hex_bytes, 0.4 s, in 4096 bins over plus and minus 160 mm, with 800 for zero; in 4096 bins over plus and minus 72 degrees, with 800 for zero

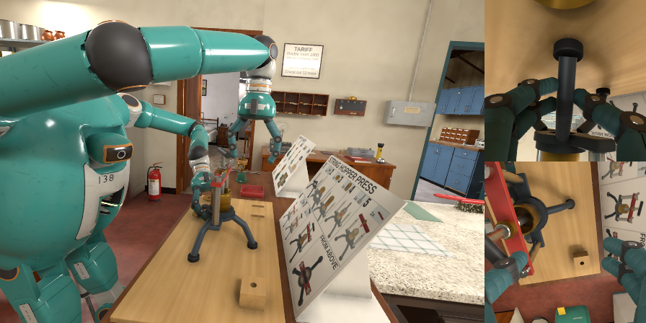R 35 109 565, 0 100 1, 98 0 -21, 78, tips 0 -48 145, 12 47 147, -12 47 147. L -76 333 677, 31 66 -68, 90 1 43, 12, tips 0 15 144, 12 -14 146, -12 -14 146. Base. Camera 395, 2 22 97, 100 -7 0

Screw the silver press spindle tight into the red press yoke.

8EF4C680D7FF80573888880086A80080079C80080079E7FE800800800800800800FFF8008008008008008008008027F3800800800
